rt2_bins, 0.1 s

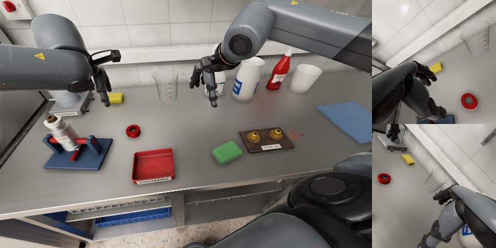R 481 -254 225, 0 0 -100, 100 5 0, 96, tips 17 -13 122, 29 106 123, 6 107 125, -18 107 121. L 614 38 216, 0 0 -100, -100 2 0, 64, tips 17 -6 124, 27 -87 125, 6 -87 125, -13 -40 66. Base. Head -24 46. Camera 124 -34 512, 64 -28 -72, -40 -92 0

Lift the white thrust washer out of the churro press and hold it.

0 128 128 128 128 128 128 0 128 128 128 128 128 128 128 128 128 128 128 128 125 150 132 128 129 128 83 128 128 128 128 128 128 128 128 128 128 128 128 128 128 128 128 128
